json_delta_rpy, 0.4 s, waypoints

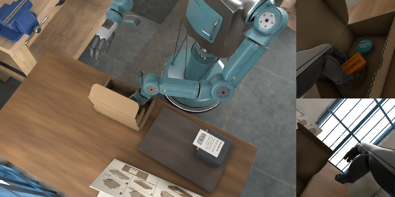R 597 -93 280, 53 23 -82, 74 34 58, 54, tips 15 12 124, 21 82 125, 4 82 125. L 598 97 32, 1 0 -100, -100 4 -1, 44, tips 14 -17 124, 21 -75 125, 4 -76 126. Base. Camera 820 482 1252, -25 -29 -92, -81 59 3

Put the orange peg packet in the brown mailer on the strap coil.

{"right": {"position": {"x": 31.5, "y": 95.2, "z": 14.8}, "rotation": {"roll": -2.2, "pitch": 4.9, "yaw": 3.6}, "grip": 0.57, "thumb": {"thumb_x": 0.1, "thumb_y": -0.5, "thumb_z": -0.1}, "index": {"index_x": 0.0, "index_y": 0.1, "index_z": 0.0}, "middle": {"middle_x": 0.0, "middle_y": 0.0, "middle_z": -0.1}}, "left": {"position": {"x": -1.0, "y": 0.5, "z": 17.3}, "rotation": {"roll": -0.1, "pitch": 0.0, "yaw": 0.0}, "grip": 0.73, "thumb": {"thumb_x": 1.0, "thumb_y": 14.0, "thumb_z": 0.0}, "index": {"index_x": 0.0, "index_y": -14.8, "index_z": 0.0}, "middle": {"middle_x": 0.0, "middle_y": -16.6, "middle_z": -1.0}}, "base": {"forward": 0.0, "left": -0.2, "turn_left": 0.0}}
